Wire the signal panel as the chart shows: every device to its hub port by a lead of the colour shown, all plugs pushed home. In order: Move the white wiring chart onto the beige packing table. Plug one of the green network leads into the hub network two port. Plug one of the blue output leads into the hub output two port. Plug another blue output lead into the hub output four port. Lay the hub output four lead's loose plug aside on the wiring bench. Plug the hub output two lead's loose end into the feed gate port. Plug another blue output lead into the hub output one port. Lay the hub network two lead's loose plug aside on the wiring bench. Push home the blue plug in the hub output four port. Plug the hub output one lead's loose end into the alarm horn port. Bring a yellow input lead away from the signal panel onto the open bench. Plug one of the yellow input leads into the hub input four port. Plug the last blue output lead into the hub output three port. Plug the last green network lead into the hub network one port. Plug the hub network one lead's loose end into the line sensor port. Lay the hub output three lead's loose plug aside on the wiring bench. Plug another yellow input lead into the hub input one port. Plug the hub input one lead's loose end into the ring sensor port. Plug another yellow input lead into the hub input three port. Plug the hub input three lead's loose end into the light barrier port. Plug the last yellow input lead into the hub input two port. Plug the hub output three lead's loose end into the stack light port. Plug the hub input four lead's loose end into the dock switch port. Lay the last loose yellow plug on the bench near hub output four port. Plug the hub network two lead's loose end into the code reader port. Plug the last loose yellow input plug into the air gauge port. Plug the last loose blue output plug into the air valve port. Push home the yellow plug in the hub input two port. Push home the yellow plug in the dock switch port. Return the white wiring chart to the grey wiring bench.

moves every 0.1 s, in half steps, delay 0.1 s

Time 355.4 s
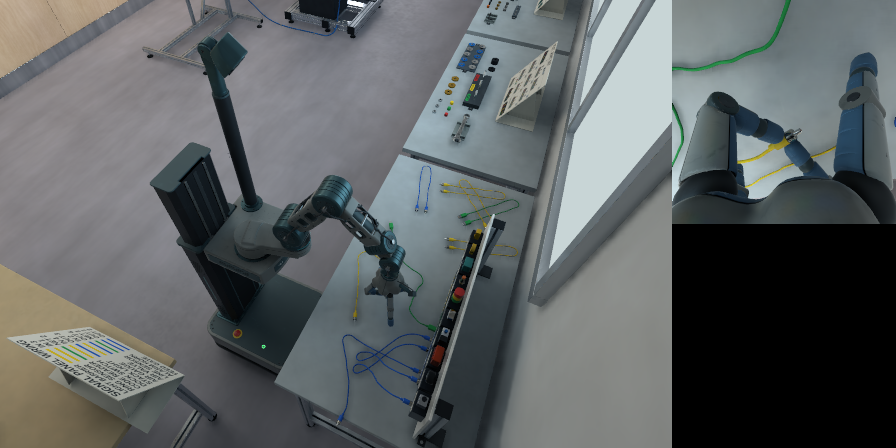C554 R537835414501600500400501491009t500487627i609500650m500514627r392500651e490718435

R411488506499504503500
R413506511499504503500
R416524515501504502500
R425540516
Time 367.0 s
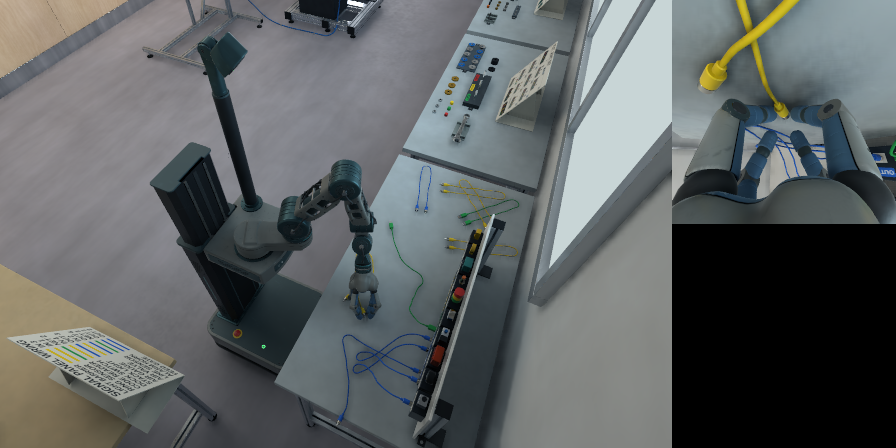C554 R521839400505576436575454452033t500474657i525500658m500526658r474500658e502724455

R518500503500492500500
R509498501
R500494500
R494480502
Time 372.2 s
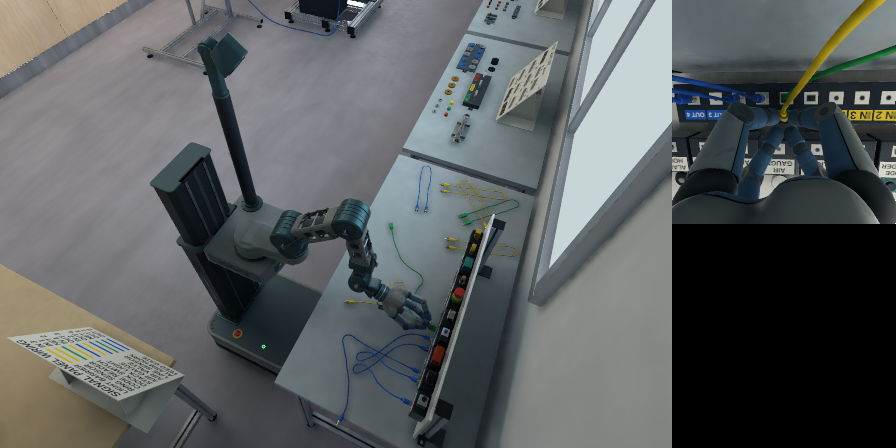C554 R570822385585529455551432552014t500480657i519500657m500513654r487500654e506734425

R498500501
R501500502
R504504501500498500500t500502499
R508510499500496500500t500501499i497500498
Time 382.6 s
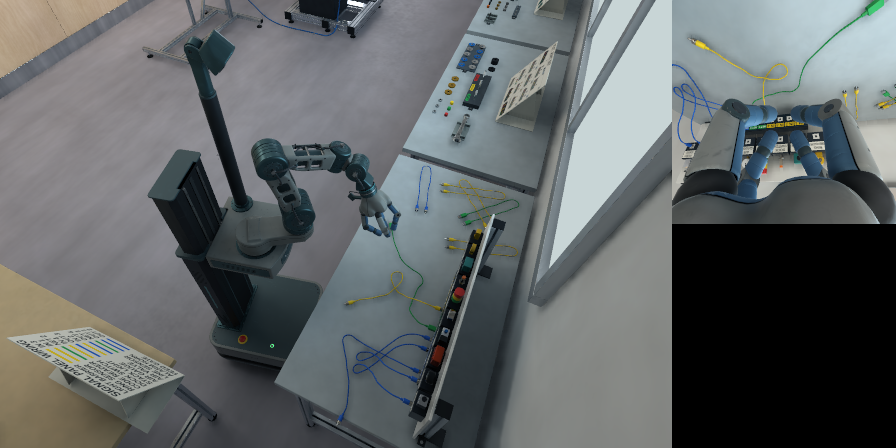C554 R538786457541587471591464522032t500474657i526500658m500525657r475500657e445709463

B500500575
B500500578
B500500580
B500500582
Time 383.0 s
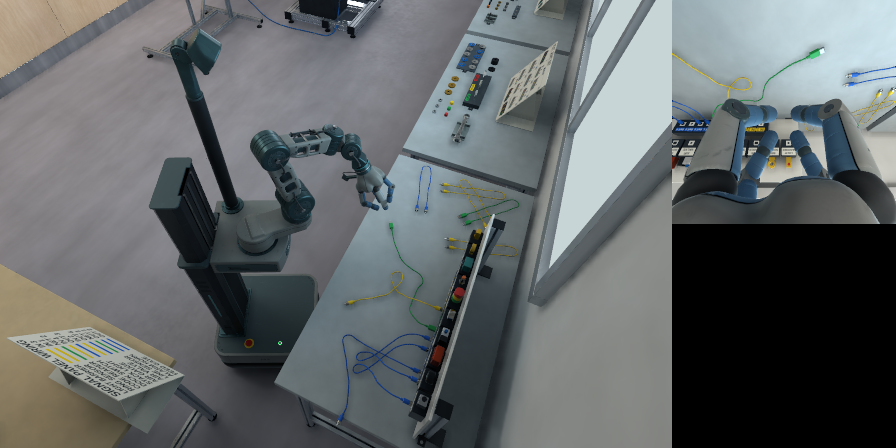C554 R536786488546587481584464542032t500474657i526500658m500525657r475500657e445709473

B500500582
B500500582
B500500581
B500500579
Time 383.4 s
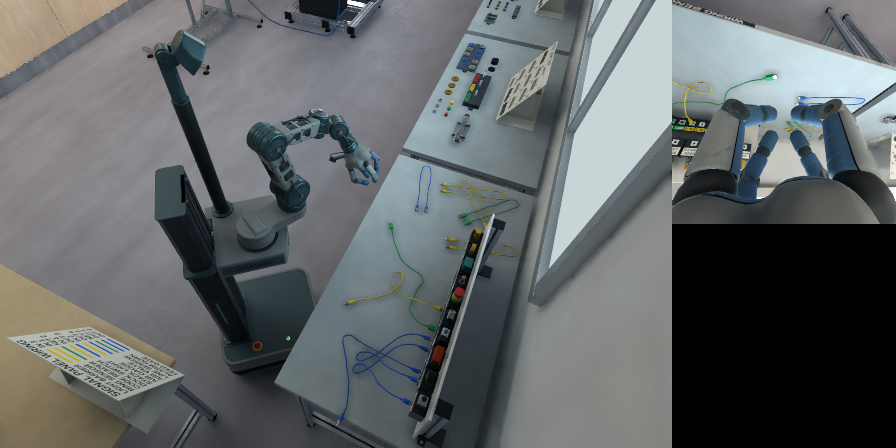C554 R525786520549587493571464561032t500474657i526500658m500525657r475500657e441709483

B500500575
B500500572
B500500568
B500500563
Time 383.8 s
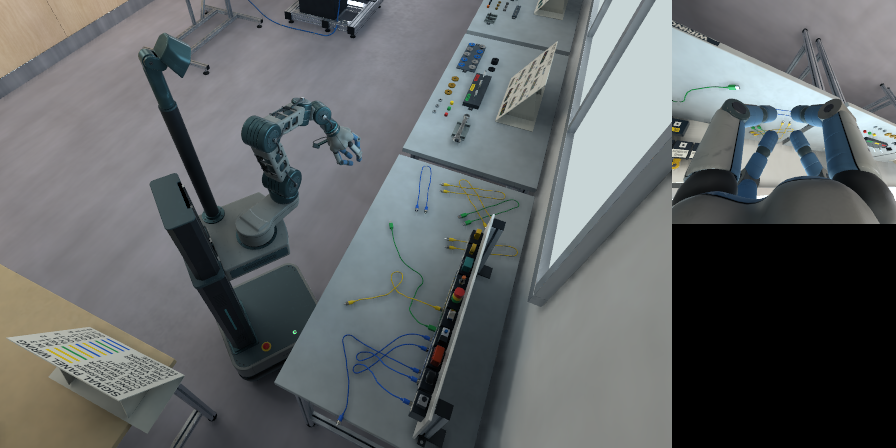C554 R509786547550587505555464576032t500474657i526500658m500525657r475500657e435709491

B500500556
B500500550
B500500544
R501500499 B500500537
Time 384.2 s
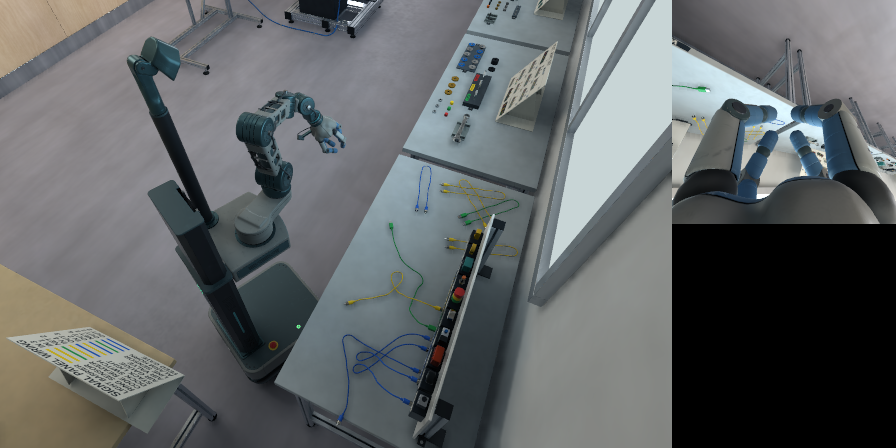C554 R493786564548587513540464584032t500474657i526500658m500525657r475500657e430709496

B500500529
B500500520
R502500499 B500500512
B500500505
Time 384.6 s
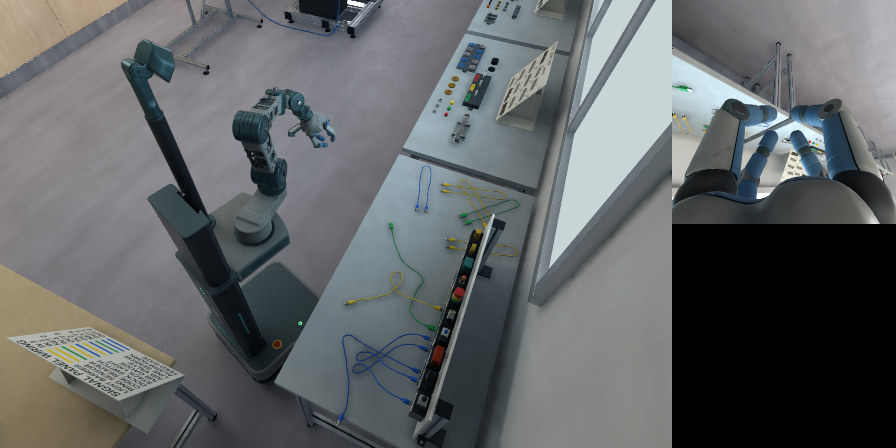C554 R483786572547587518532464588032t500474657i526500658m500525657r475500657e427709498

B505500501
B513500499
B523500499
B532500499
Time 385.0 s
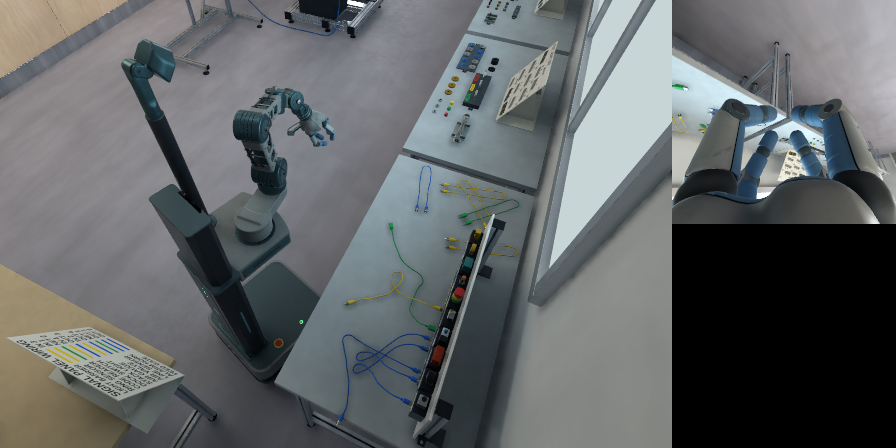C554 R483786574547587519531464588032t500474657i526500658m500525657r475500657e428709500

B540500499
B547500499
B554500499
B559500499
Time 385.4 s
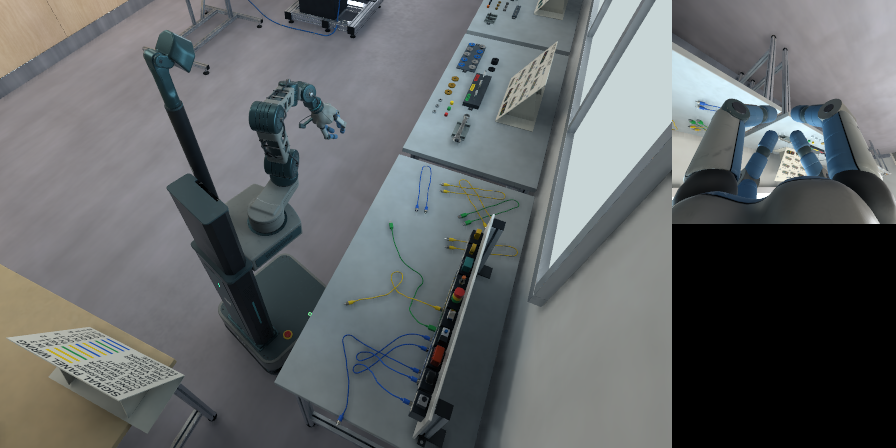C554 R496786586547587519532464588032t500474657i526500658m500525657r475500657e440709512

B564500499
B567500499
B568500499
B568500499
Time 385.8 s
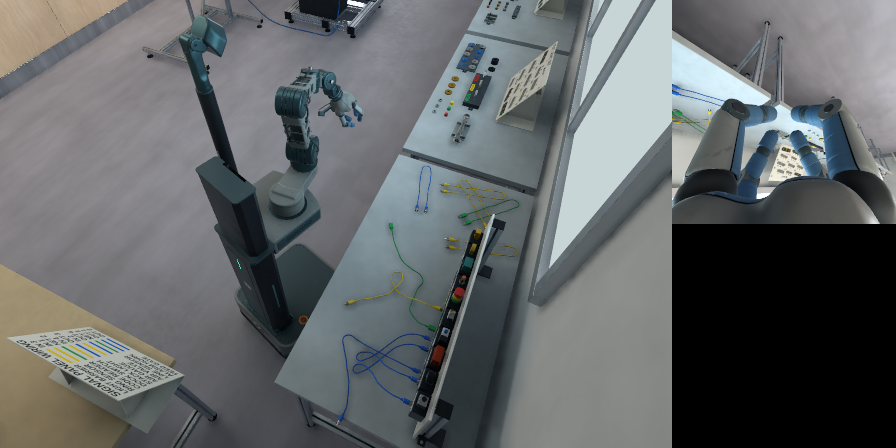C554 R515786606547587518532464588032t500474657i526500658m500525657r475500657e460709532

B566500499
B564500499
B560500499
B555500500
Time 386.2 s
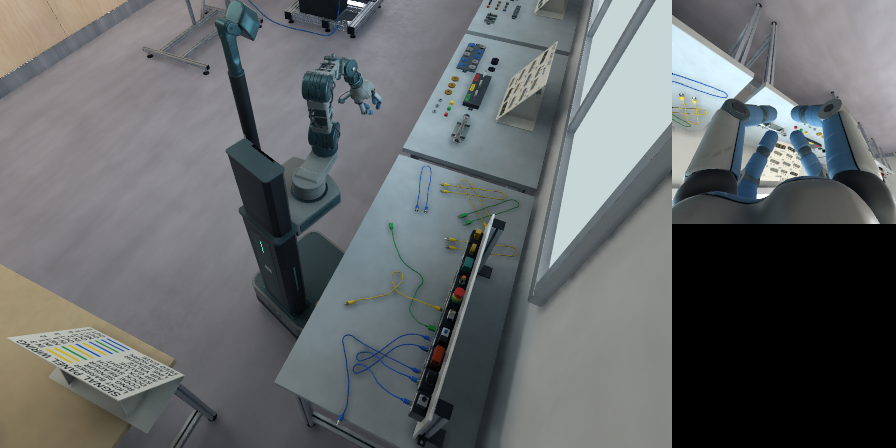C554 R536786627547587518532464588032t500474657i526500658m500525657r475500657e480709554

B549500500
B542500500
B533500499
B524500500
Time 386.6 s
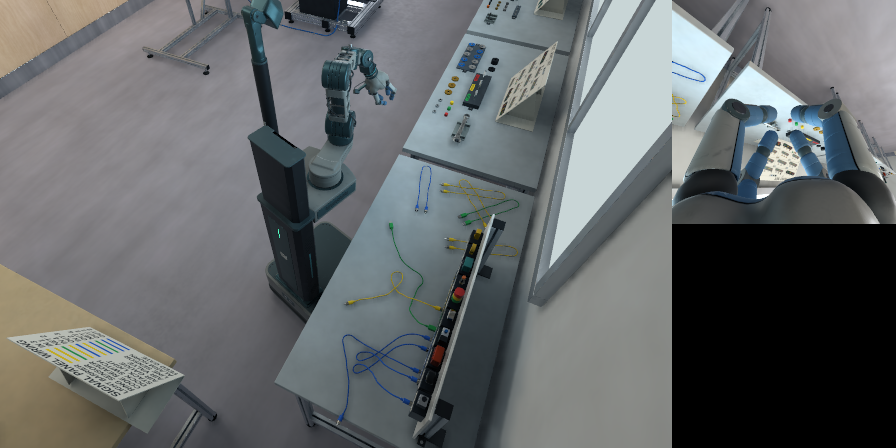C554 R552786643546587518532465588032t500474657i526500658m500525657r475500657e495709569

B515500500
B507500500
B501500496
B499500489
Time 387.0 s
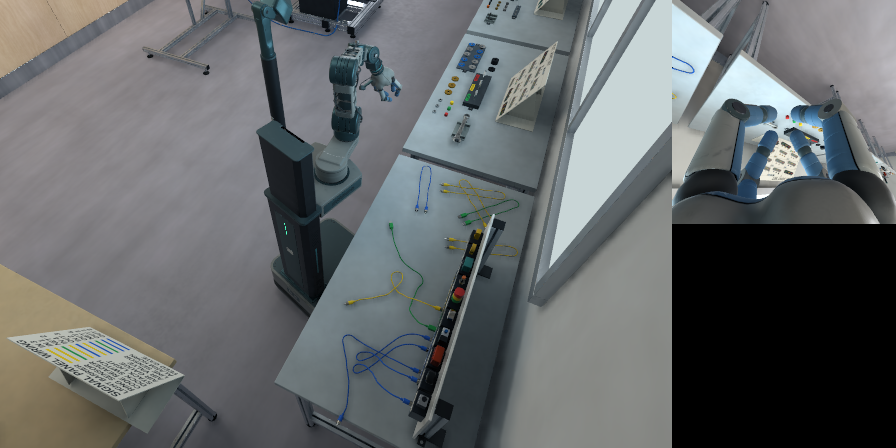C554 R557786648546587518532465588032t500474657i526500658m500525657r475500657e501709575

B499500479
R503500498 B500500470
B500500463
B500500456
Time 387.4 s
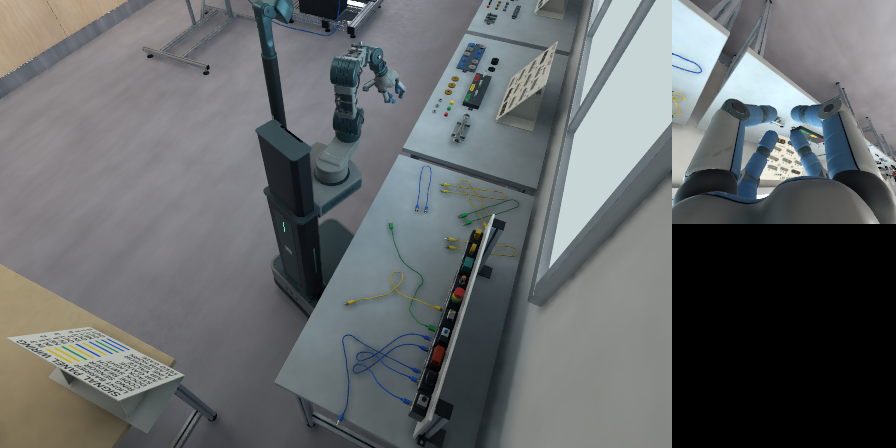C554 R563786643548587515537464586032t500474657i526500658m500525657r475500657e502709573

B500500449
B500500443
R501500499 B500500438
R501500498 B500500433
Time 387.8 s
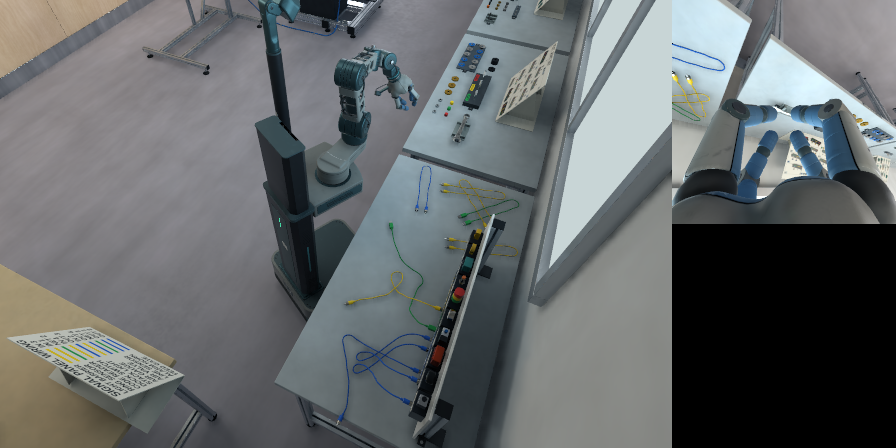C554 R577786629549587508550464579032t500474657i526500658m500525657r475500657e507709569

B500500428
B500500424
B500500421
B500500419
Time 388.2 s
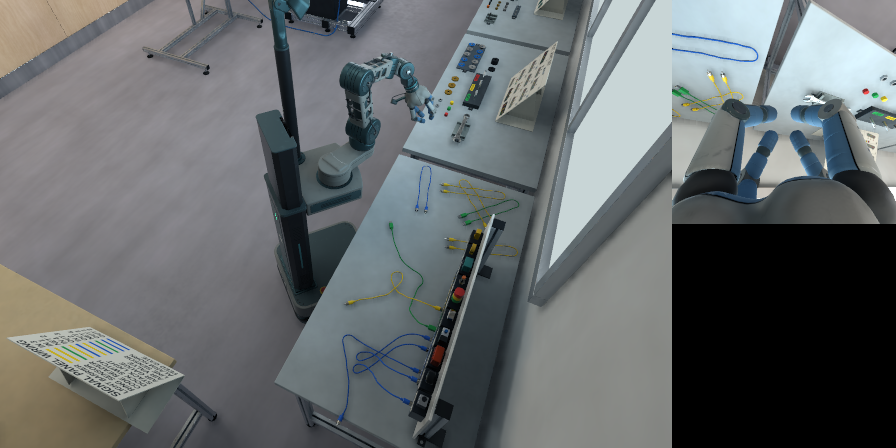C554 R595786605550587497566464566032t500474657i526500658m500525657r475500657e513709561

B500500418
B500500418
B500500419
B500500420
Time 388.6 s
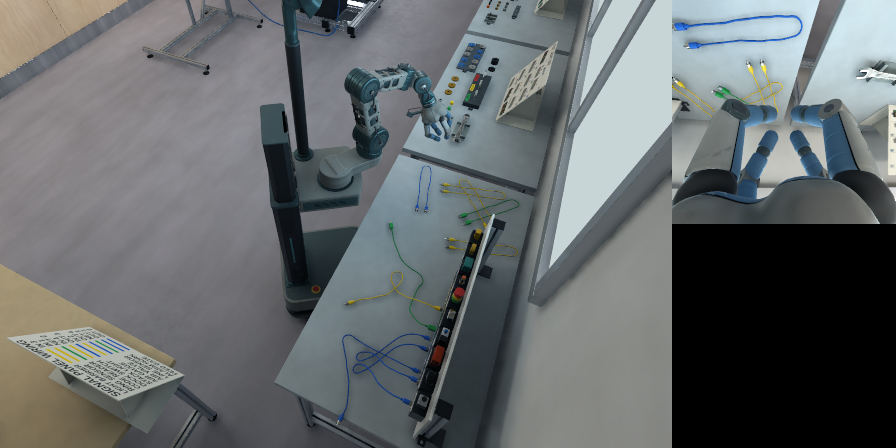C554 R607786574548587485580464548032t500474657i526500658m500525657r475500657e517709552

B500500422
B500500426
B500500430
B500500435
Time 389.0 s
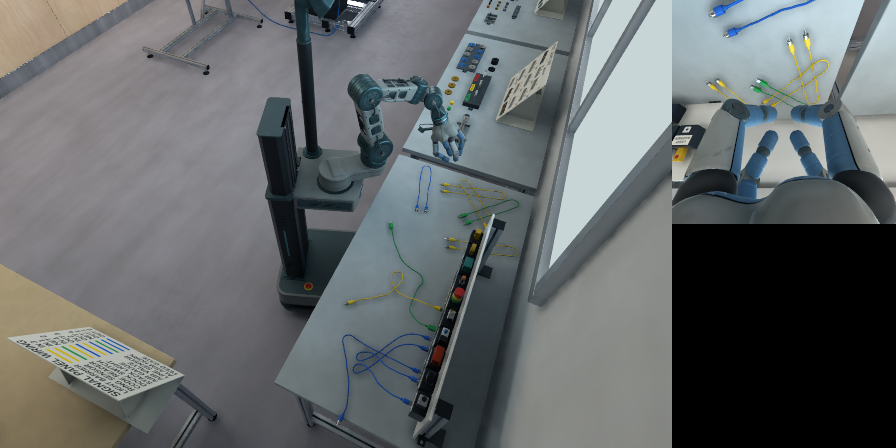C554 R611786542543587474589464528032t500474657i526500658m500525657r475500657e519709542

B500500440
B500500447
B500500453
B500500461
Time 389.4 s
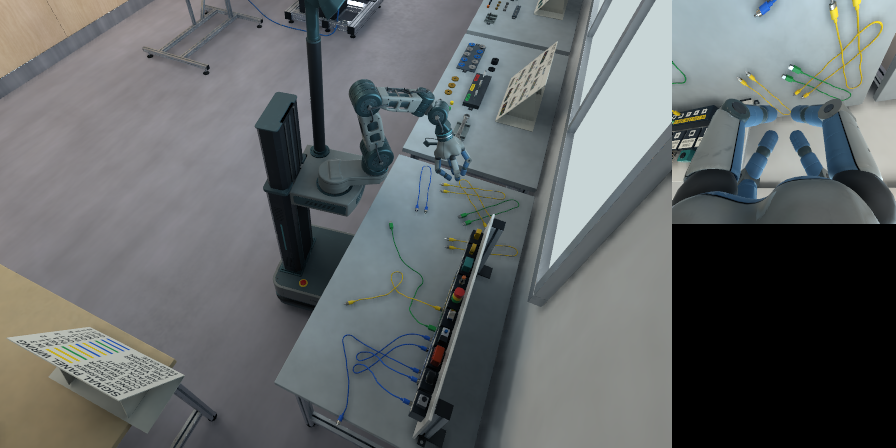C554 R609786517537587467593464511032t500474657i526500658m500525657r475500657e518709534

R500500502 B500500468
B500500476
B500500484
R501500502 B500500493
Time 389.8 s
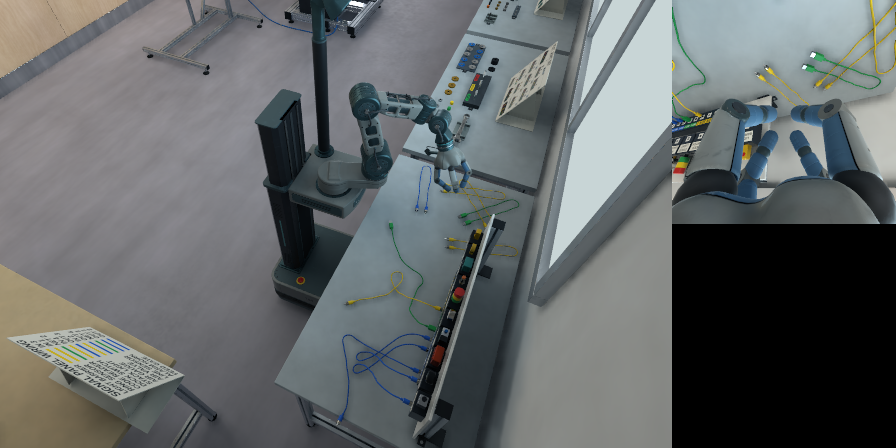C554 R607786504533587463593464501032t500474657i526500658m500525657r475500657e518709530

hold
hold
hold
B500500500
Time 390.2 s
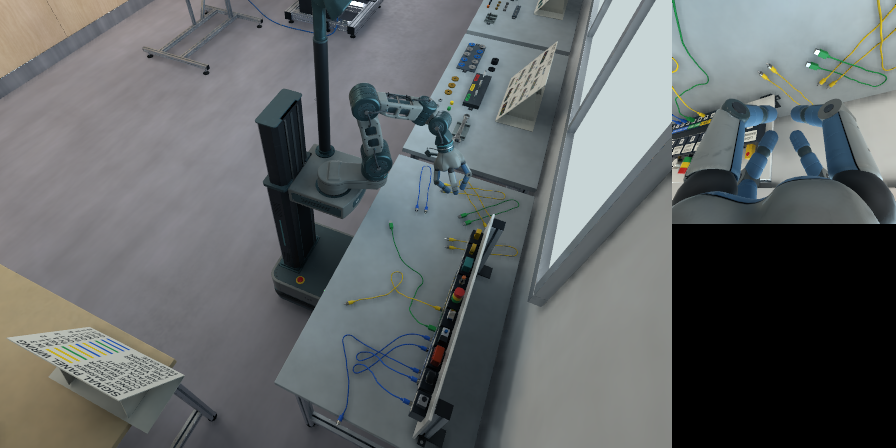C554 R606786503533587462593464500032t500474657i526500658m500525657r475500657e518709530

E489502
E464505
E430509
E399512
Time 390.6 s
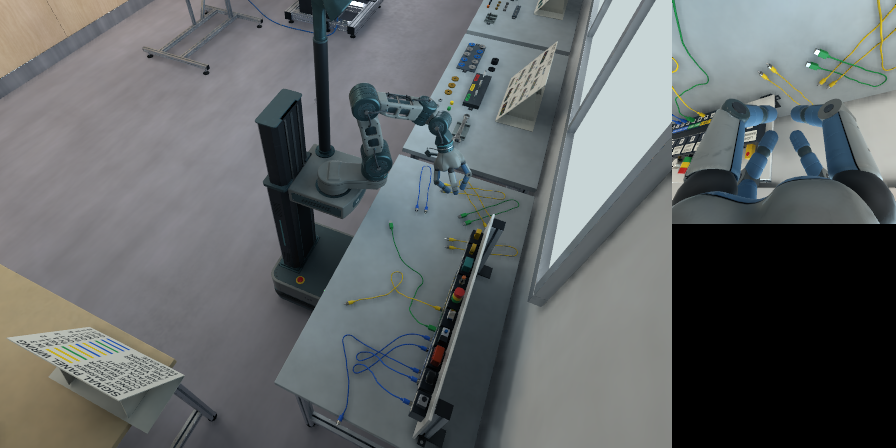C554 R606786503533587462593464500032t500474657i526500658m500525657r475500657e518709530

E379514
E375515
E388514
E416510
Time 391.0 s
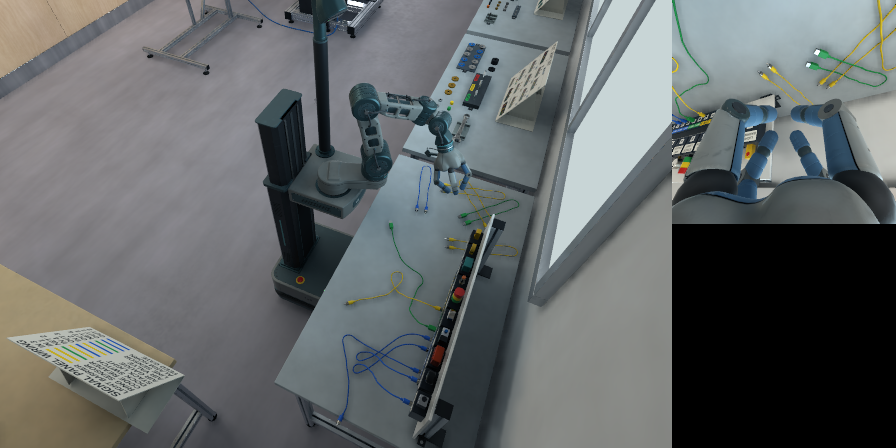C554 R606786503533587462593464500032t500474657i526500658m500525657r475500657e518709530

E451506
hold
hold
hold
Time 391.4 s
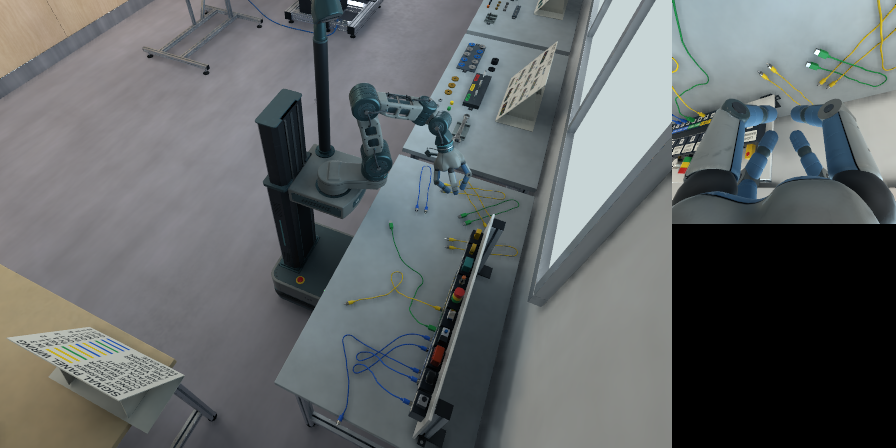C554 R606786503533587462593464500032t500474657i526500658m500525657r475500657e518709530

hold
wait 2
R496512509496514498500
R489524517495528496500
R488532525494534495500
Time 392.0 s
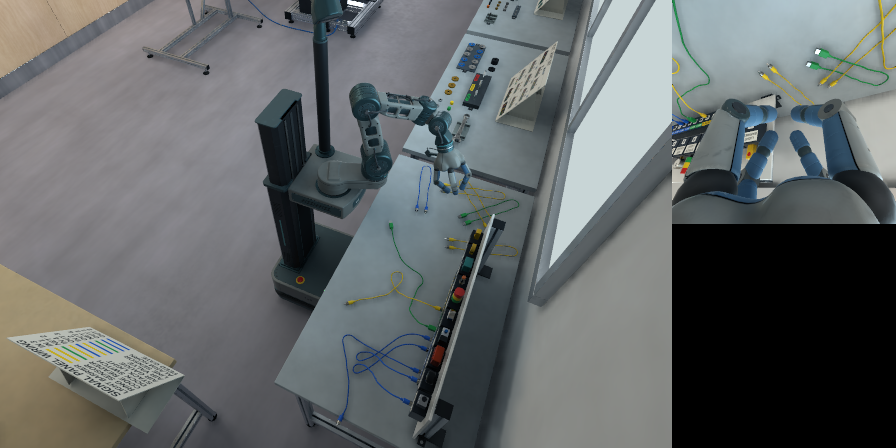C554 R606787503532586461593464496032t500474657i526500658m500525657r475500657e519709531

R485534526493534497500
R482538527492534498500
R483542530490534497500
R483544530490534497500
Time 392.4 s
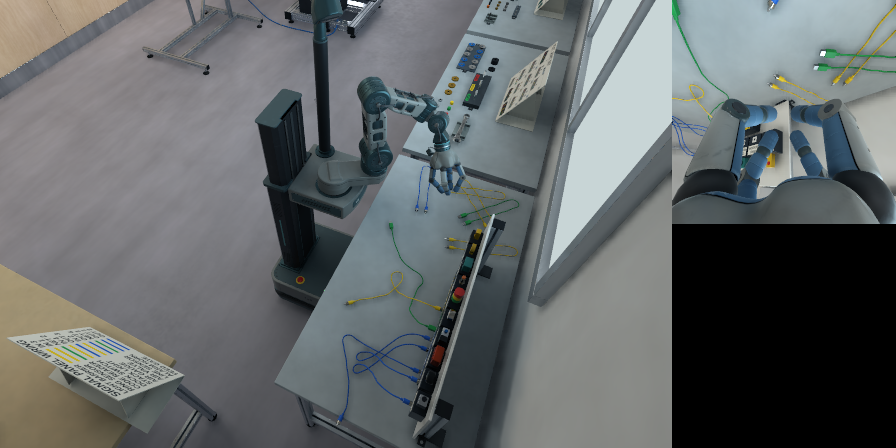C554 R602794508523583449589461475032t500474657i526500658m500525657r475500657e527708538

R483546532492534498500
R483548532492534498500
R483550532492534498500
R483554530492534498500
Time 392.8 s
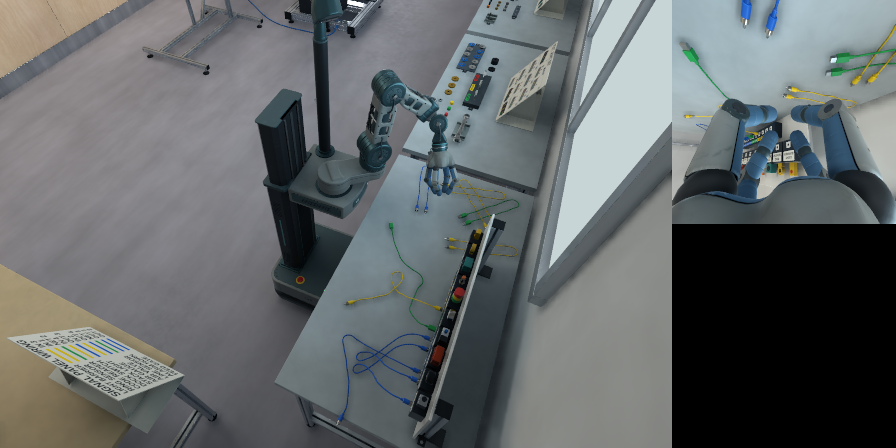C554 R598804514510579440579457456032t500474657i526500658m500525657r475500657e541709549

R483558530493534501500
R486562529493534501500
R487568527493532501500
R490570520496524500500
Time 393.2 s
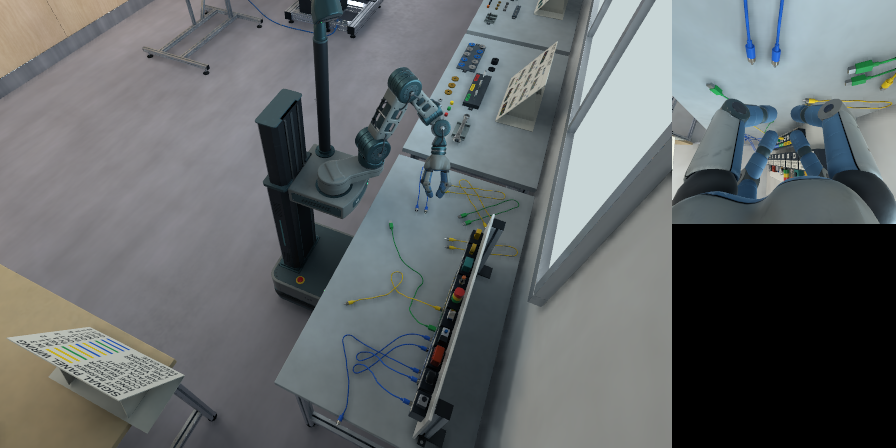C554 R594816521494575434565453441032t500474657i526500658m500525657r475500657e557715561

R494564513497514501500
R497540507500506500500
hold
hold
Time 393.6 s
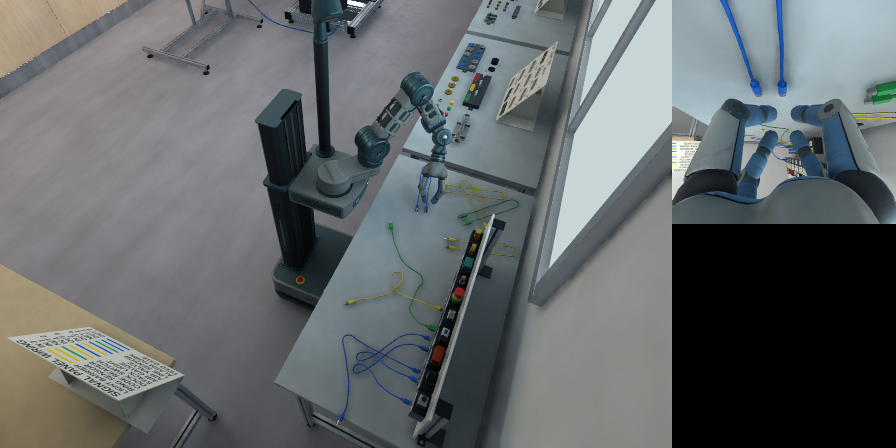C554 R593829524485573433558452434032t500474657i526500658m500525657r475500657e568723567

hold
hold
hold
R497514496489500504500
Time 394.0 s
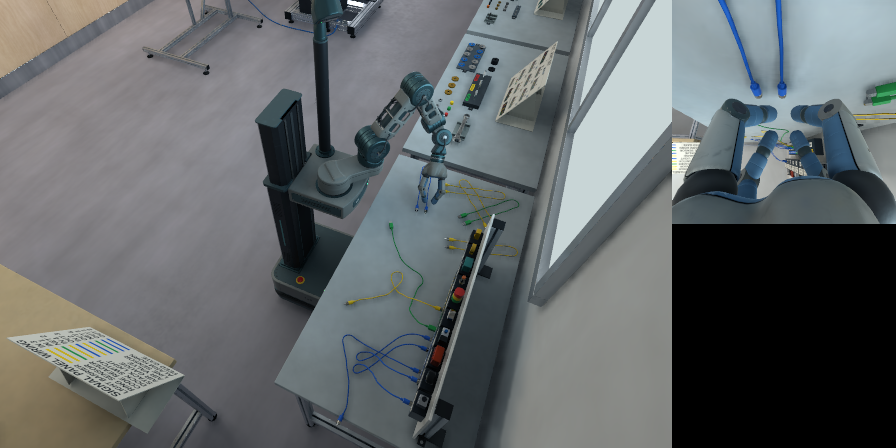C554 R593829524485573433558452434032t500474657i526500658m500525657r475500657e568723567

R496530494478500505500
R497536496475500506500
R496534498478498505500
R496528498486498502500
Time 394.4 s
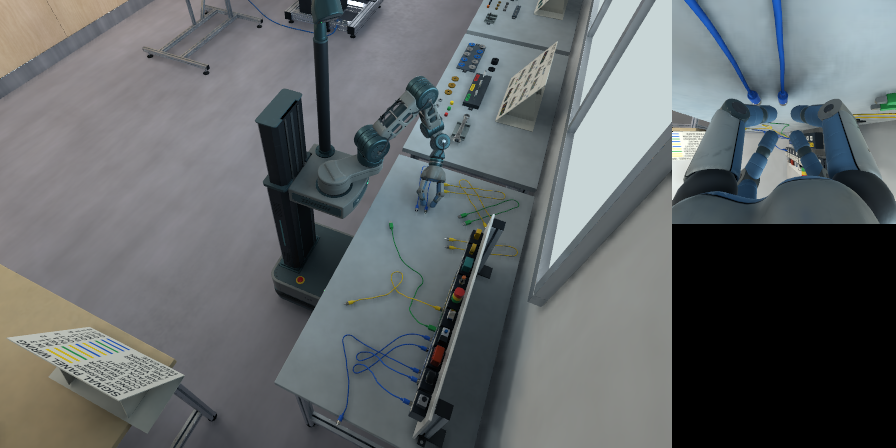C554 R592835523482562424559445441032t500474657i526500658m500525657r475500657e574732573

R498524499
R498516499500500500500
R500510500t500505500i495500500m500495500r504500500
R501506503
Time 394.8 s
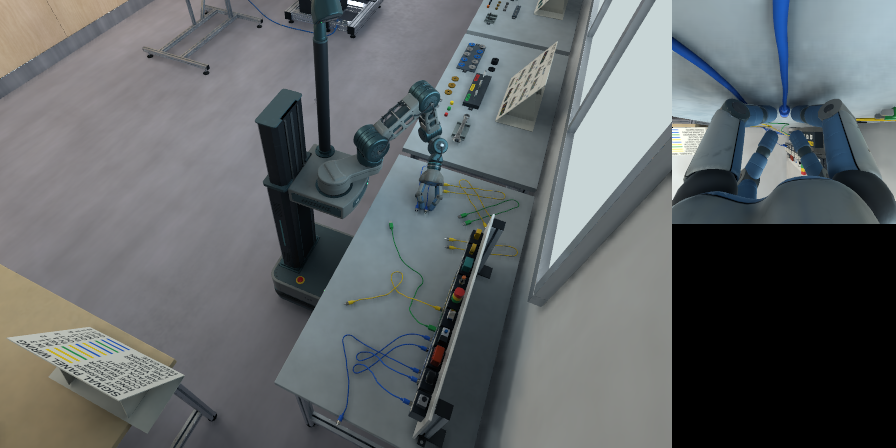C554 R591839523482559421560443444032t500474657i526500658m500525657r475500657e578739577

R501506503t500505500i495500500m500495500r504500500
R501506503t500505500i495500500m500495500r504500500
R501506503t500501500i500500499r504500500
Rt500501500i499500500m500499500r501500500
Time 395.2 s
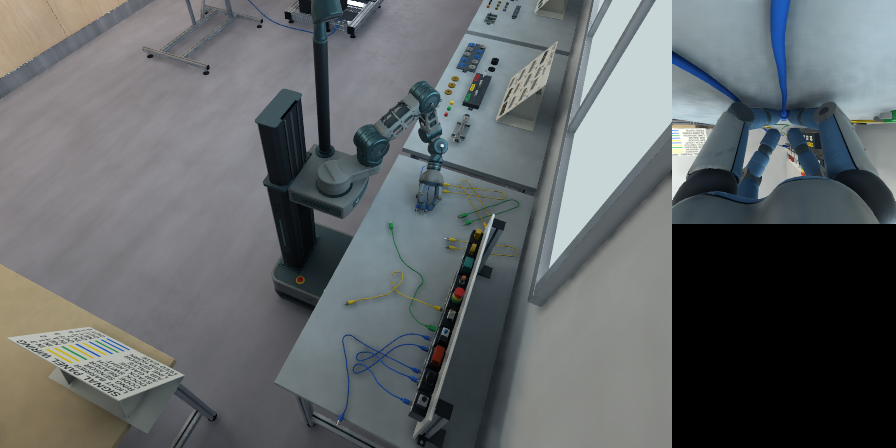C554 R592840523482559421560443444020t500480658i520500658m500519658r480500657e579740578

Rt500503498i494500497m500496497r504500498
Rt500505498i492500497m500494497r505500497
hold
hold
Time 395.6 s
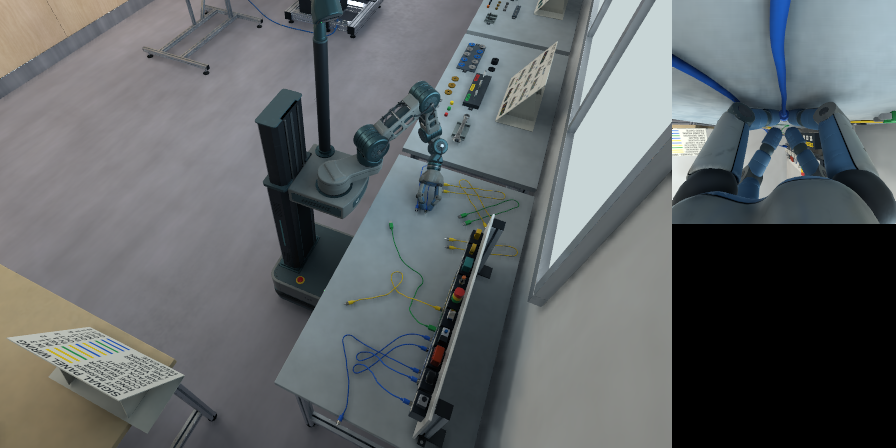C554 R592840523482559421560443444015t500481657i519500657m500514655r484500655e579740578

R500498500
R500492500
R501478503t500503498i494500497m500501500r499500500
R503462508t500502499i496500498m500503501r497500501
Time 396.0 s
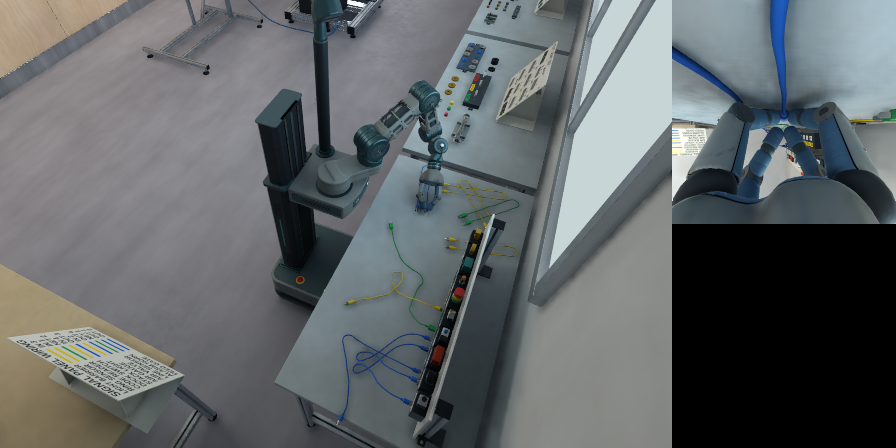C554 R592839523482559421560443444013t500481657i519500657m500512655r486500654e578739578

R504440511
R504420511
R503404504
R501396498
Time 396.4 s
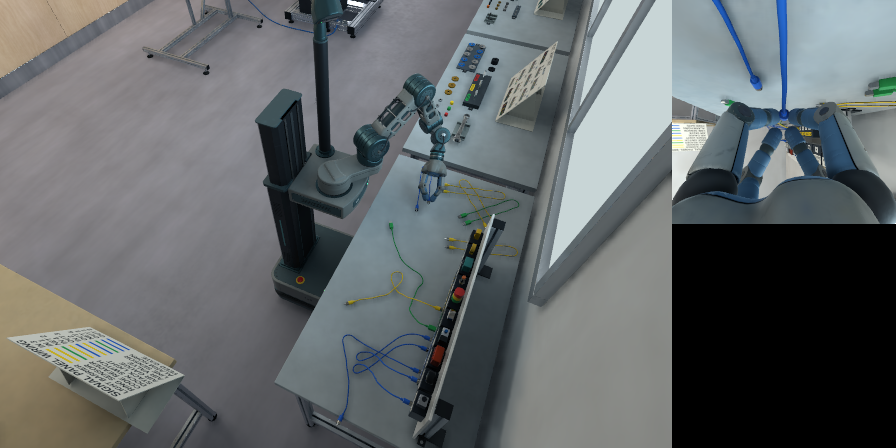C554 R593825526483559421560443444016t500480657i520500657m500515655r483500655e572731576

R497392488i495500498r501500500
R494392479497500501500t500504499i494500498m500499500
R492396467497498501500t500504498i493500497m500498499r502500499
R489400459t500505498m500497499r503500499
